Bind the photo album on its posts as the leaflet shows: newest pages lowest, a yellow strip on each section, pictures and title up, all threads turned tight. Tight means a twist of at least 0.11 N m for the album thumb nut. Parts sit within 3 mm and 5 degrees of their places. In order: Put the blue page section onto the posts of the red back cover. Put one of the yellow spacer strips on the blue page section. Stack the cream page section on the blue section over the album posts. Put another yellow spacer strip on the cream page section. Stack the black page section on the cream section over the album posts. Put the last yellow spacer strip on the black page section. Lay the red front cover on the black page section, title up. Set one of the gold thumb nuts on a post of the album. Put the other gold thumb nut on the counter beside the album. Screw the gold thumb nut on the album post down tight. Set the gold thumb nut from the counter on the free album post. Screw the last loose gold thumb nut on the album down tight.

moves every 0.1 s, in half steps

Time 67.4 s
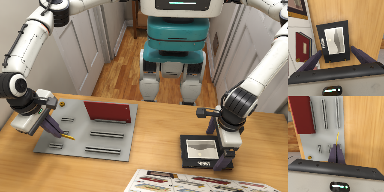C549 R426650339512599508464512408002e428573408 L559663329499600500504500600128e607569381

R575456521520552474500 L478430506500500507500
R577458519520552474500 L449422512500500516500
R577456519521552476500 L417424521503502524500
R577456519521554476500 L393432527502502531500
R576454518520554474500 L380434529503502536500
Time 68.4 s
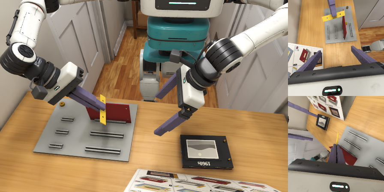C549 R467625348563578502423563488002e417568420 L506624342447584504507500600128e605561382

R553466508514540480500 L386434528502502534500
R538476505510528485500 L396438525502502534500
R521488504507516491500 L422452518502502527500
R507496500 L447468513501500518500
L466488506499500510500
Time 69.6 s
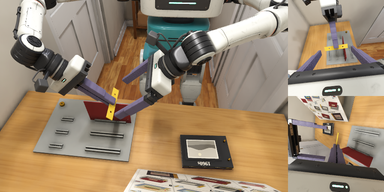C549 R474620349569572494428569506002e412568426 L482613348428569506508500600128e596565381

L497502499
L487512501
L476524503502500499500
L472526503
L473524502
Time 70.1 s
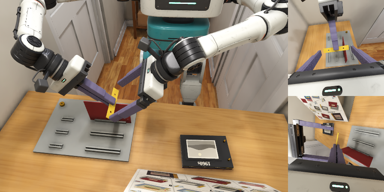C549 R474621349569572494428569506002e412568426 L477618349429570506509500600128e591567381

L478522502
L482518501
L489510502
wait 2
L502500499500500500491
hold
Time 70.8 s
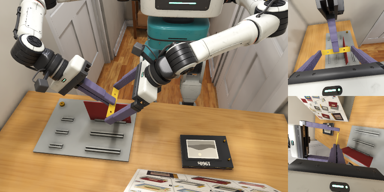C549 R474620349569572494428569506002e412568426 L473621349429570506509500600128e587569381

L500500500
hold
L500500500500500500491
hold
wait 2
R500500500500500500538
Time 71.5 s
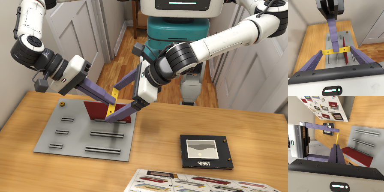C549 R474620349569572494428569506002e412568426 L473621349429570506509500600120e587569381

hold
hold
hold
hold
hold
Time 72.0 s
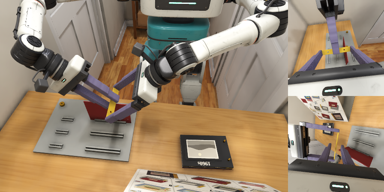C549 R474620349569572494428569506040e412568426 L473621349429570506508500600120e587569381

R491490501 L509508499
R473472502498500501500 L525524499
R463468508494488506500 L553538492500498493500
R464484517488466514500e510482489 L585546482499498479500
R471500522483452522500e517480481 L609546472498500469500
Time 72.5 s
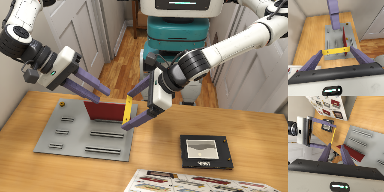C549 R467616351564577500424564489040e413565426 L488630346436576505507500600120e595569380

R477508523482448525500e517482481 L621546468497500464500
R478514525482446525500 L623546469497498460500
R479514524480446526500 L625544468499498459500
R478514522480446526500 L625542468499498459500
R479512519482446525500 L625542468497498460500
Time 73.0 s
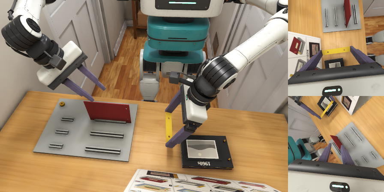C549 R461619358541591512430539441040e416562423 L522642337467594503506499600120e602564381

R479512519481448523500e503486501 L626542469496498458500
R478512518479448524500e499484510 L626540469497498460500e501488502
R475512517479448524500e495488512 L611540471497498464500e496496500
R477512516482448525500e494492513 L586544477497500472500e492508498
R479514515482448525500e491492517 L555548486498500480500
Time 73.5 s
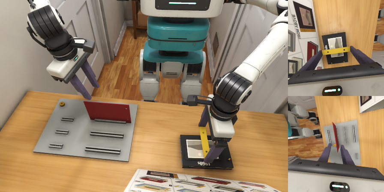C549 R455623363513599508463512408040e415559425 L551654330498600500504500600120e603563381

R479518515482448525500 L524544493
R482526513485458518500 L503530498
R490538506490476511500 L498514501500500500500
R495540503496490505500
R500530500
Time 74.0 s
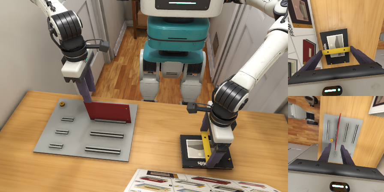C549 R451631365500600499489499401040e412561429 L553659330500600500504500600120e602566381

R500520500
R500514500
R500508500
R500504500
hold
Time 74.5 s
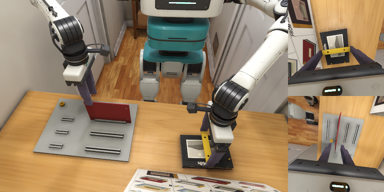C549 R451634365500600500488500401040e412562429 L553659330500600500504500600120e602566381

hold
hold
R500510500 L522502498
R500522500 L546506498
R502528499 L561506496
R502528499 L567506495
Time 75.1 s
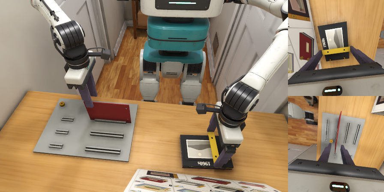C549 R451638364500600500488500401040e412564428 L561660329500600500504500600120e608565381

R500528500 L561506496
R500526500 L547506500
R500526500 L526506501
R500524500 L509508499
R500524500e502500496 L502512499
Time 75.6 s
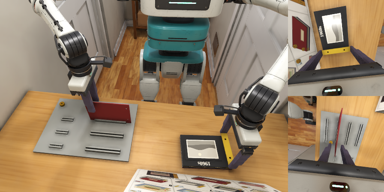C549 R452645364500600500488500401040e412566427 L571662329500600500504500600120e616566383

R500522500 L499514498
R500512500 L499514498
L500512500
L500508500
hold
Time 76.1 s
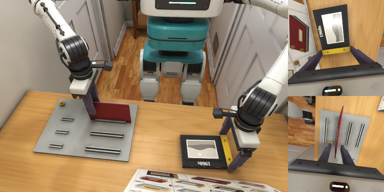C549 R452648365500600499488499401040e412566427 L571664329500600500504500600120e615567382

hold
L500504500
L500500500
L502500499
L503500501
hold
L499500503
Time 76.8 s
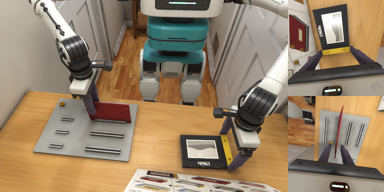C549 R452648365500600500488500401040e412566427 L571664329500600500504500600120e615567382

hold
L498500501
L497500502
L496500500
hold
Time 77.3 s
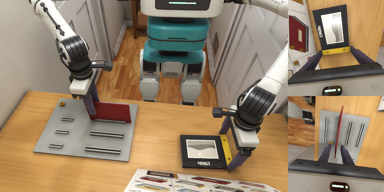C549 R452648365500600500488500401040e412566427 L571664329500600500504500600120e615567382

L498500497
L501500497
hold
L503504501
L503506501
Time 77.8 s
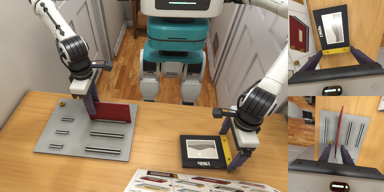C549 R452648365500600500488500401040e412566427 L571664329500600500504500600120e615567382

L501506502
L500502500
hold
hold
R500500500500500500460 L500500500500500500510
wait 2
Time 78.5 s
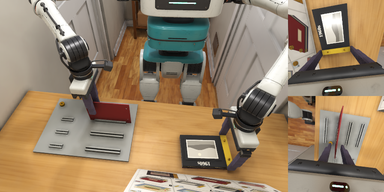C549 R452648365500600500488500401040e412566427 L571665329500600500504500600120e615567382

hold
hold
hold
R500496500
R500478500
